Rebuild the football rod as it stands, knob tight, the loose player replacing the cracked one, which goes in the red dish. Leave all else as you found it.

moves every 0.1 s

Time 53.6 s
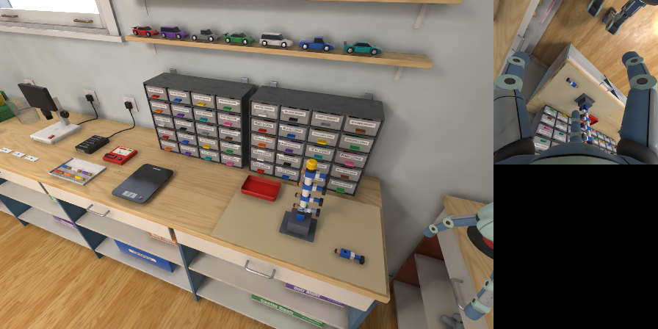C538 R598597302499600499401500515142t500418647i571541647m429541647e553511231 E508538

hold
B501501499
B503505497
B505510495
B508516492
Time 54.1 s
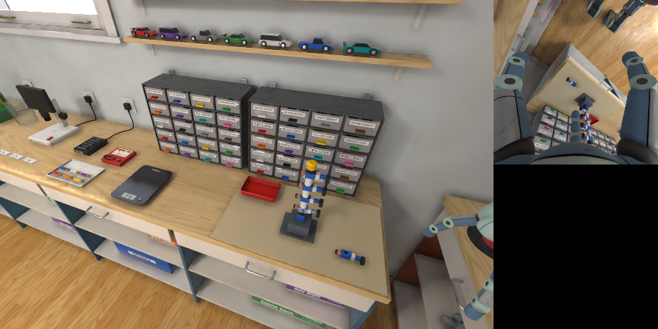C538 R598597302499600499401499515142t500418647i571541647m429541647e552511231 E508538

B511520489
B514524486
B515527485
B517530483
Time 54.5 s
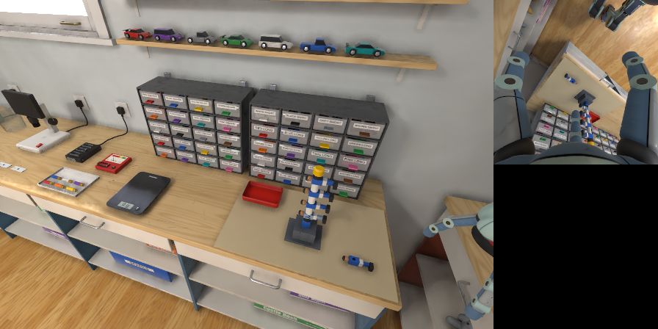C538 R598597302499600499401499515142t500418647i571541647m429541647e552511231 E508538

B519533481
B520535481
B520536480
B520536480
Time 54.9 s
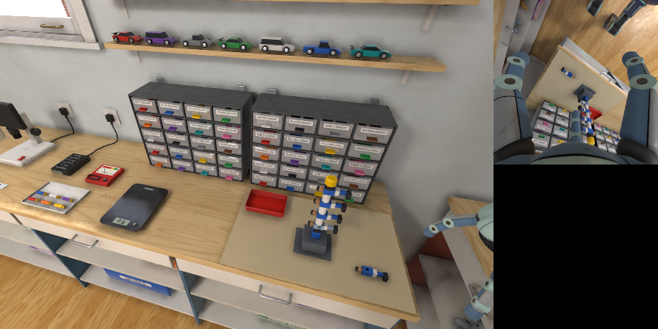C538 R598597302499600499401499515142t500418647i571541647m429541647e553511231 E508538

B520536480
B520534480
B519533481
B517531483
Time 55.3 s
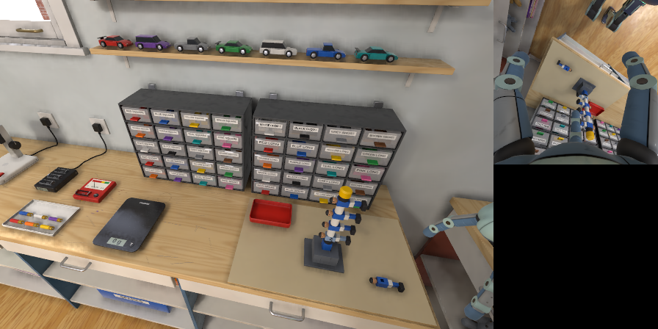C538 R598597302499600499401500515142t500418647i571541647m429541647e553511231 E508538

B516528484
B514524486
B511519489
B508515492
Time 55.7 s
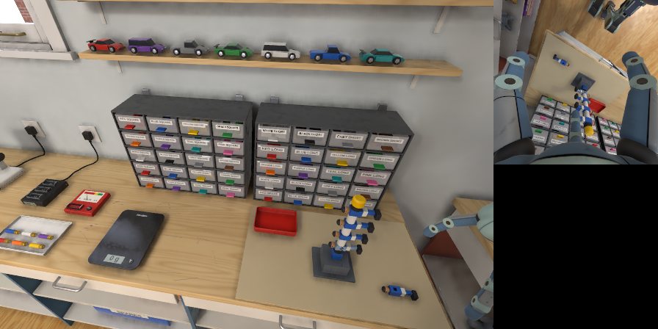C538 R598597302500600499401500515142t500418647i571541647m429541647e553511231 E508538

B506511494
B503506496
hold
hold
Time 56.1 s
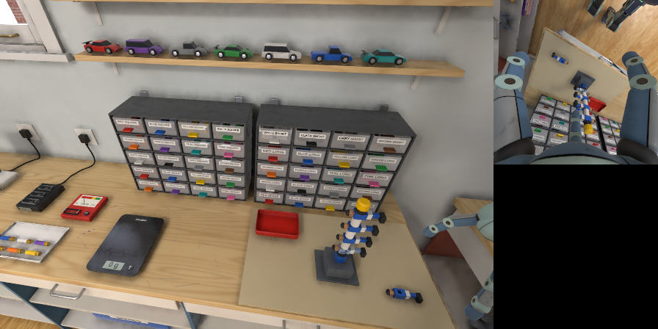C538 R598597302500600499401500515142t500418647i571541647m429541647e553511231 E508538

hold
hold
hold
hold
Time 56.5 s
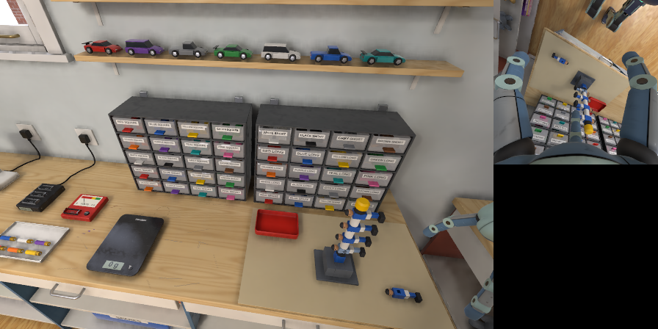C538 R598597302499600499401500515142t500418647i571541647m429541647e553511231 E508538

hold
E493503
E471511
E438523
E408534
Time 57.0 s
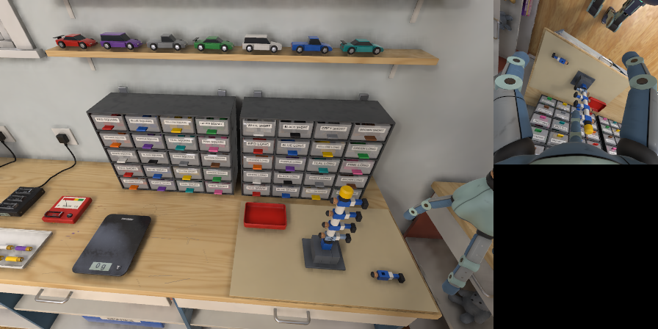C540 R590596312500600499400500504142t500418647i571541647m429541647e552510237 E502540

E392541
E394540
E417531
E450518
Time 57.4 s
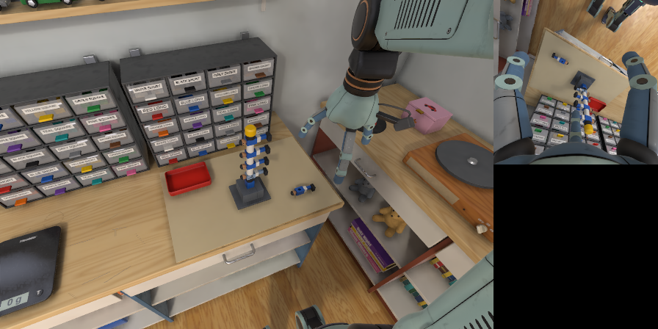C550 R545593344500600499408500461142t500418647i571541647m429541647e544507260 E477550

hold
hold
hold
hold
hold
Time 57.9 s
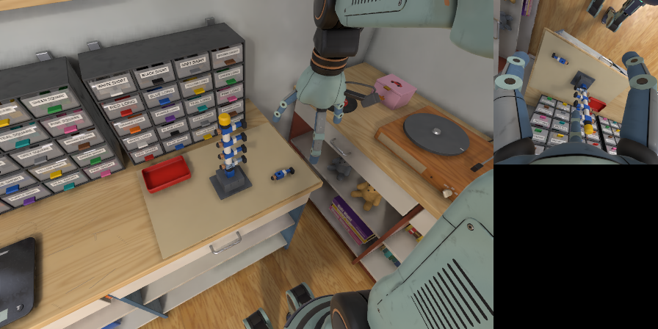C551 R536592348500600499412500453142t500418647i571541647m429541647e542506264 E472552

hold
R498500501500504500500t500508500i493496500m507496500
R495500502500510500500t500512500i490494500m510494500
R491500503500518500500t500511500i490494500m510494500
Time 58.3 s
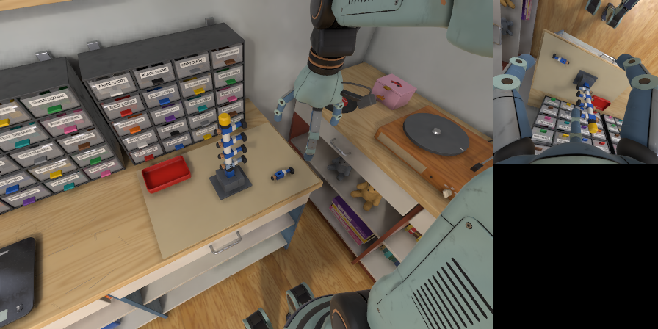C551 R535592348500600499407500463129t500427647i563536647m437536647e542506264 E472552

R488500504500527500500t500509499i491495499m509495499
R484500506500534500500t500506500i491495500m509495500
R482499507500539500500t500505500i490495500m510495500
R481499507500541501500t500505500i490494500m510494500
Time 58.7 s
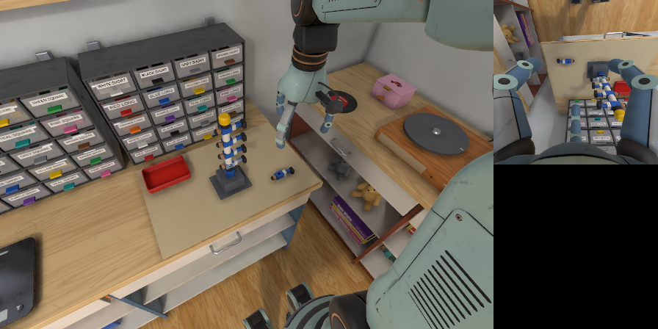C551 R528592351500600499401501516107t500435647i552530647m448530647e541507267 E472552

R481500507500542501500t500507500i490494500m510494500
R481500507501543500500t500508500i490494500m510494500
R481500507500542500500t500508500i490494500m510494500
R480499507500542501500t500508500i490494500m510494500
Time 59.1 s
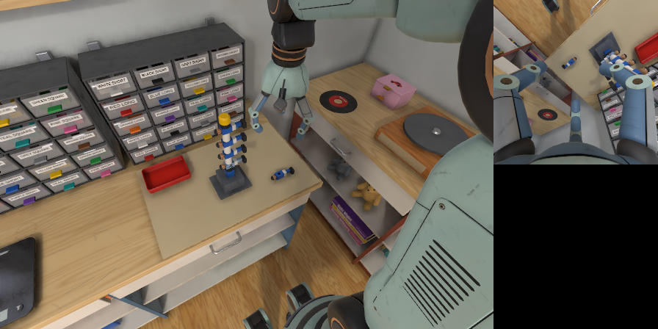C551 R519592354501600499431501572083t500445647i540523647m460523647e540507272 E472552

R481499507500542501500t500508500i490494500m510494500
R481499506500542501500t500509500i489494500m511494500
R480500507500542500500t500511500i490494500m510494500
R480500507500542500500t500512500i495497500m505497500
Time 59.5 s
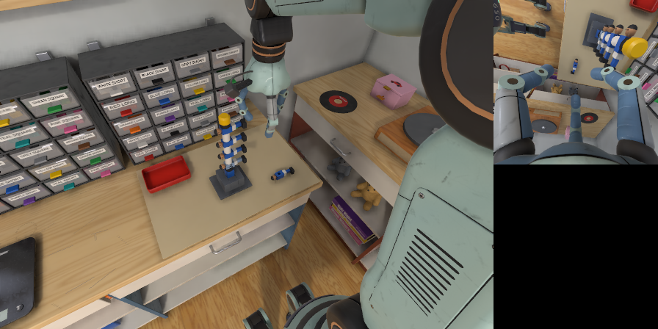C551 R510592357501600499487501599057t500456647i529517647m471516647e538509277 E472552

R481499507501542501500t500512500i496498500m504498500
R481499507501543501500t500512500
R481500507500542501500t500507498i488493496m512493496
R481500507500541501500t500504500i499499500m501499500
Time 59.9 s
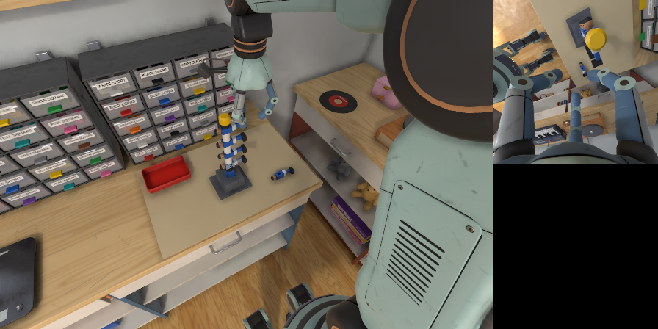C551 R502591360500600499550500587039t500469646i522513645m478513645e536510281 E472552

R481500507500542500500t500502500
R481499507500542500500
R481499507500542501500
R481500507500542501500i501501500m499501500
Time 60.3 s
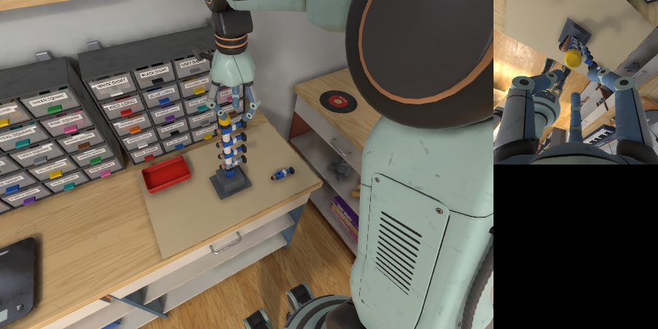C551 R493591363500600499592500540043t500470646i525514647m475514647e532512286 E472552

R481500506500541500500
R483500506501537500500
R486499505501531501500
R491499504500522501500
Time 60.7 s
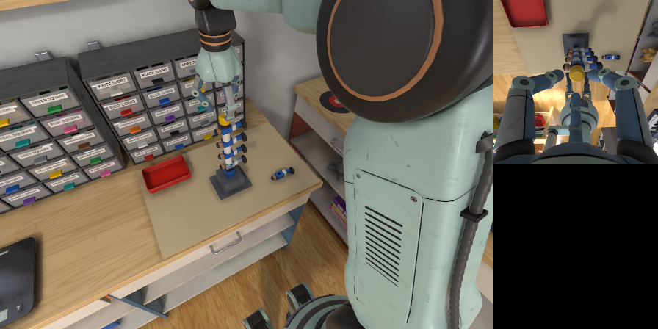C551 R486591366500600500599500489043t500470646i526515647m474515647e529515290 E472552

R495500502500513500500
R497500501500506500500
hold
hold
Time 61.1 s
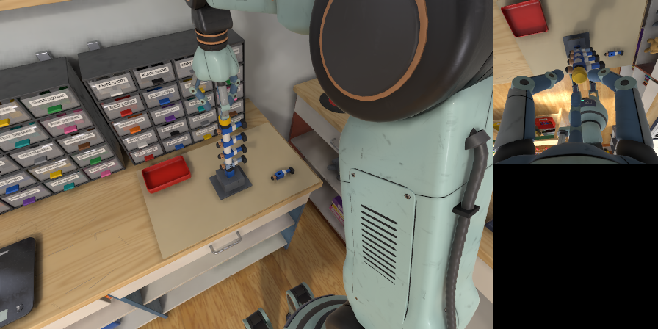C551 R485591366500600500598500481043t500470646i526515647m474515647e528515291 E472552

R503503499
R505507499
R505512500
R503515500
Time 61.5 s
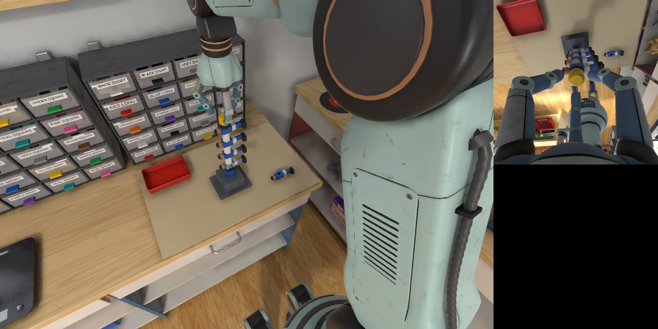C551 R487595366500600500598500481043t500470646i526515647m474515647e529515291 E472552

R502514500
R501510500
R500505500
hold
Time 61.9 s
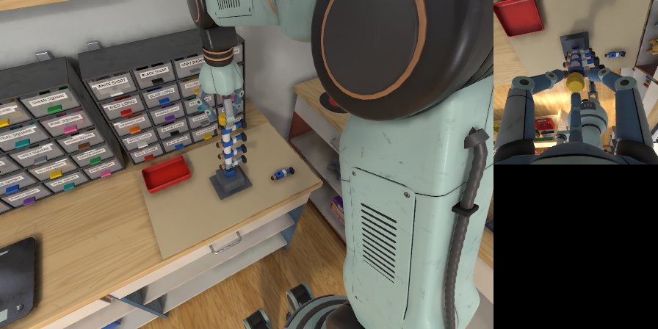C551 R487599366500600500598500481043t500470646i526515647m474515647e528515291 E472552

hold
Rt500505500i496497500m504497500
hold
Rt500505500i496497500m504497500
Rt500505500i495498500m505498500
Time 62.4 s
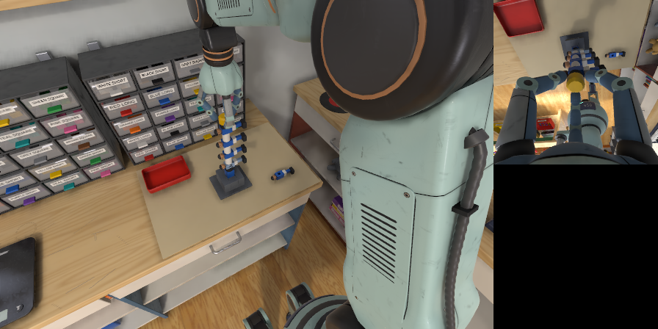C551 R487598366500600500598500481034t500476646i522512647m478512647e528515291 E472552

Rt500505500i495498500m505498500
Rt500505500i495498500m505498500
Rt500505500i495497500m505497500
Rt500502499i497498498m503498498
Rt500507497i490494495m510494495
Rt500512494i484490491m516491491
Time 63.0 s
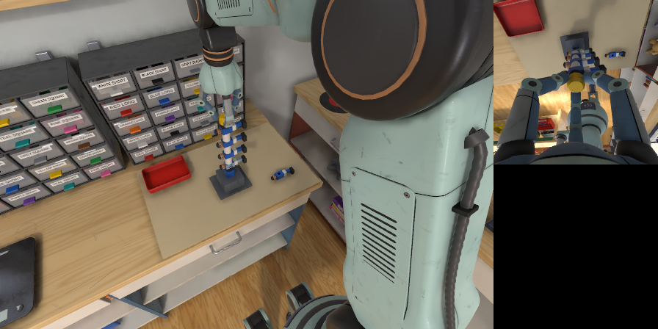C551 R487598366500600500598500481025t500479647i518511647m482510647e528515291 E472552

Rt500514493i482490490m518490490
hold
hold
R500500500500487500500
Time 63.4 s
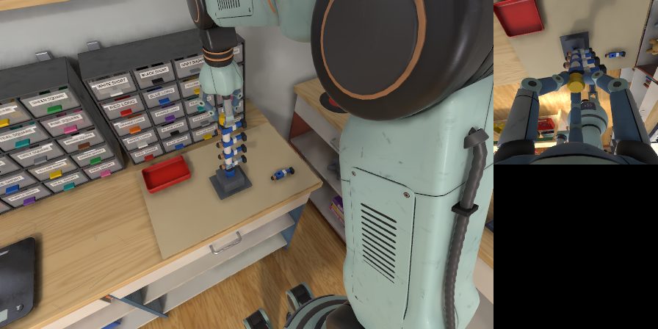C551 R487599366500600500598500481023t500481646i517510646m483510646e528515291 E472552

R500500500500473500500
R500500500500461500500
R500500500500452500500
R500499500501449500500
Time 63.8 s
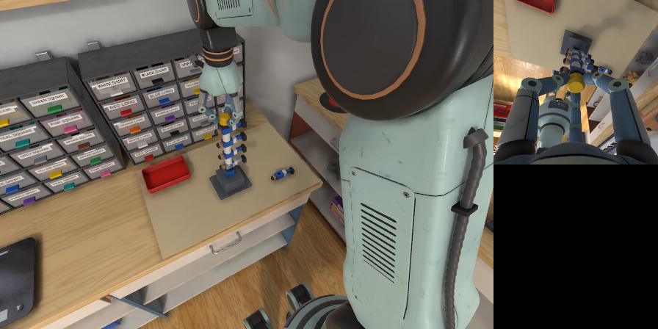C551 R487599366500600500593500537023t500481646i517511646m482510646e528515292 E472552

R500499500501449500500i484489491
R500500499500448499500
R500500500500449499500
R500500500500449499500
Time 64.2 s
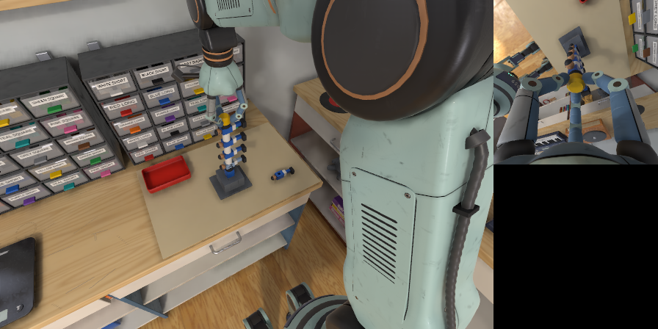C551 R487599366500600500540500592023t500481646i517510646m483510646e528515291 E472552

R500499500500449500500
R500499500500448500500
R500500500500449499500
R500500500500448499500
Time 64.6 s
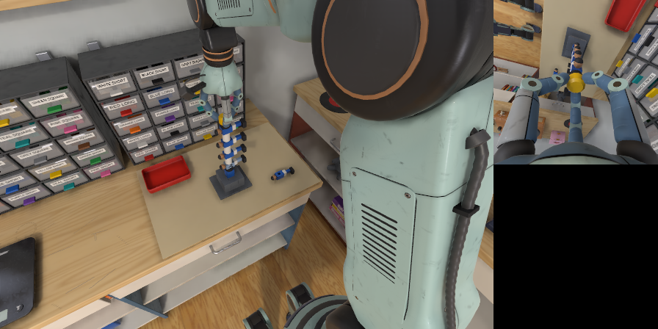C551 R487599366500600500464500593023t500481646i517510646m483510646e528515291 E472552

R500499500500449500500
R500499500500448500500
R500500500501448500500
R500500500501449500500
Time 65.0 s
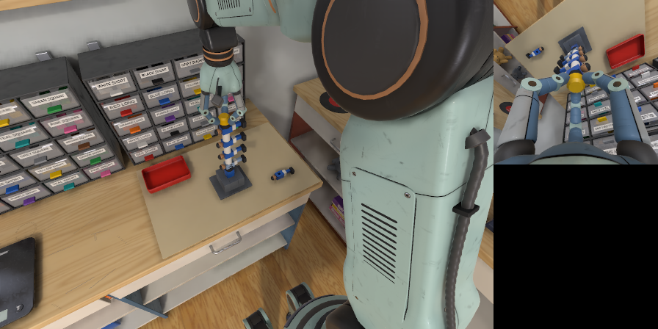C551 R487599366500600500409500541023t500481646i517510646m483510646e529515291 E472552

R500499500500448499500
R500500500500448499500
R500500500500449499500
R500499500500449499500
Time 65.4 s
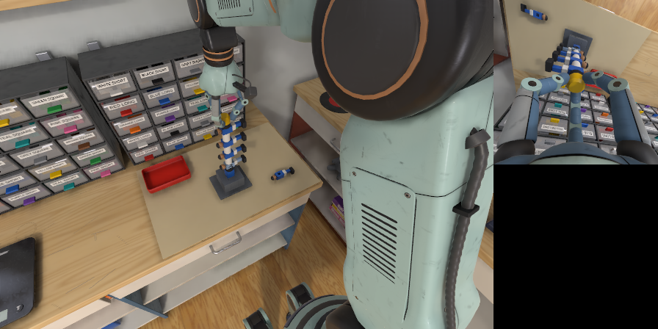C551 R487599366500600500407500464023t500481646i517510646m483510646e528515291 E472552

R500500500500448500500
R500500500501449500500
R500499500501448500500
R500499500500449500500
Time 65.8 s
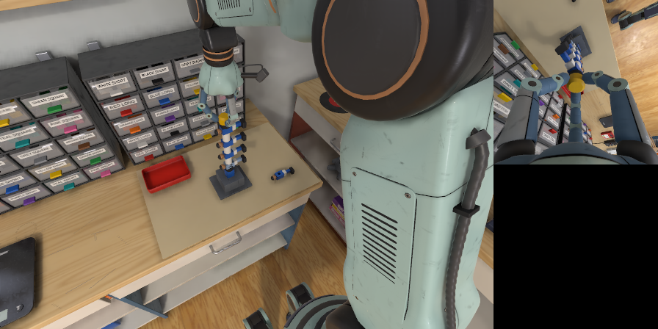C551 R487598366500600500460500408023t500480646i517510646m483510646e528515291 E472552

R500500500500450499500
R500500500501457499500
R500499499500467500500
R500500500500481500500
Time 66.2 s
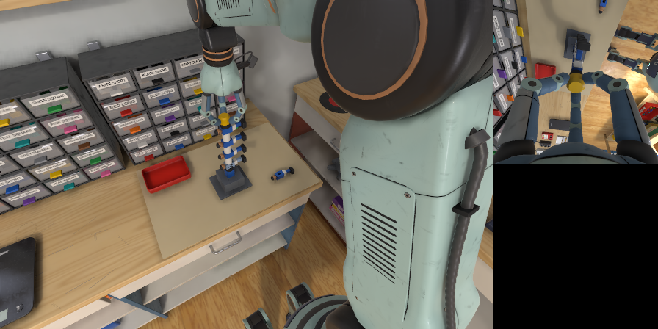C551 R487598366500600500523500403023t500480646i517510646m483510646e528515291 E472552

R500500500
hold
hold
Rt500510496i488492494m513493494
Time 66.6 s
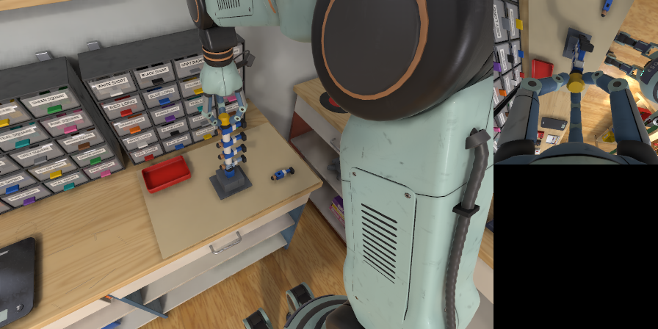C551 R487598366500600500528500404023t500480646i517510646m483510646e528515291 E472552

R500500500500503500500t500503499i496497498m505498498
R500500500500514500500t500499500i501501500m499500500
R500500500500528501500t500497500i502502500m497501500
R500500500500541501500t500495500i503503500m495502500
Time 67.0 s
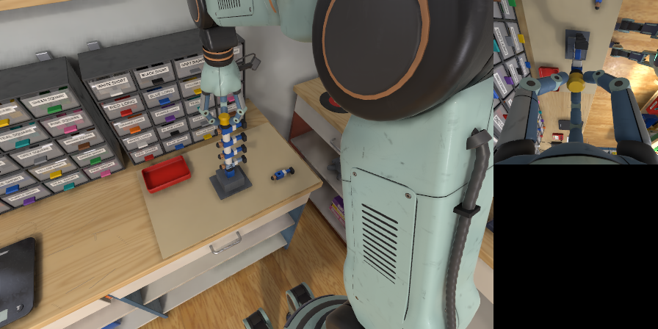C551 R487598366500600500497500400028t500478646i520511646m481511646e528515291 E472552

R500500500499549500500t500494500i505504500m494503500
R500500500499552500500
R500500500500554500500i503501500
R500500500500554501500m499501500
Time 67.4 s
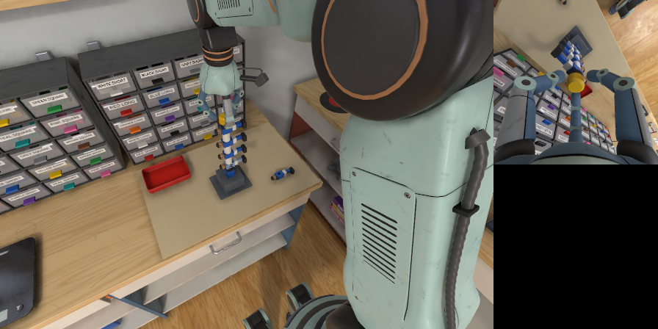C551 R487598366500600500426500432039t500473646i524514647m476514646e528515291 E472552

R500500500500554501500
R500500500500553500500
R500500500500553500500
R500500500500554501500
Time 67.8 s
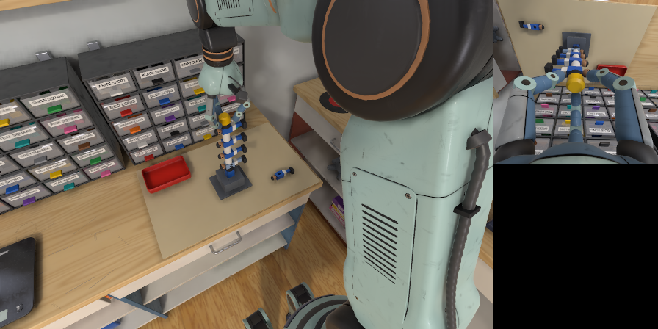C551 R487598366500600501400500508039t500472646i524514646m476514646e529515291 E472552

R500500500499554501500
R500500500499554501500
R500500500500554500500
R500500500500554500500
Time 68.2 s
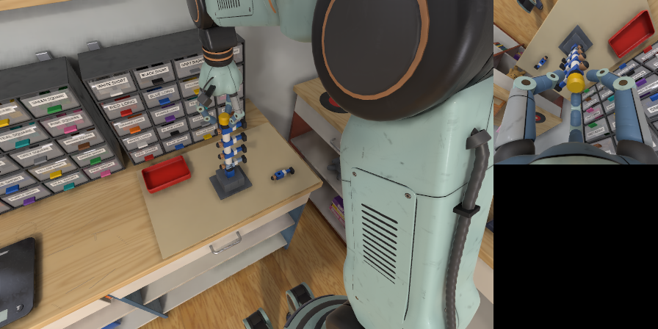C551 R487598366500600500438500578039t500472646i524514646m476514646e528515291 E472552

R500500500500554501500
R500500500500554501500
R500500500500553501500
R500500500499553500500
